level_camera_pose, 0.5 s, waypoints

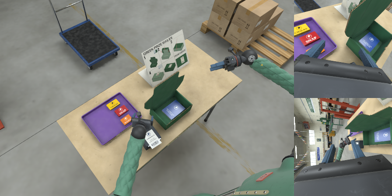R 417 949 829, -94 32 -13, 24 88 40, 51. L 17 1249 658, 13 56 82, 99 0 -16, 107. Base. Camera 1393, 3 84 54, 100 -3 0
R604737457406532487524588540051 L504812415513556582599500484107 B500500500

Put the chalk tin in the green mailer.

R595745464411540479541591500039 L471818428482560578597499523104
